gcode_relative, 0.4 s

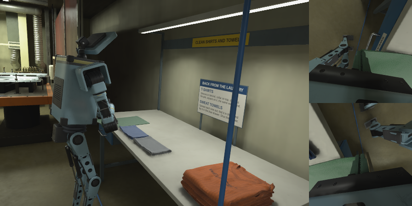R 198 41 838, 1 19 -98, -99 14 1, 3. L 229 305 845, -1 -7 -100, 99 -14 0, 2. Base. Camera -528 -1572 1404, 60 77 -20, 79 -61 6

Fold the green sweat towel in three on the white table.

T1 G91 G1 X13.1 Y-1.3 Z28.8 A0.1 B3.4 C-0.1 S6.0
T2 G91 G1 X14.1 Y-0.5 Z27.9 A0.8 B3.4 C0.0 S0.0
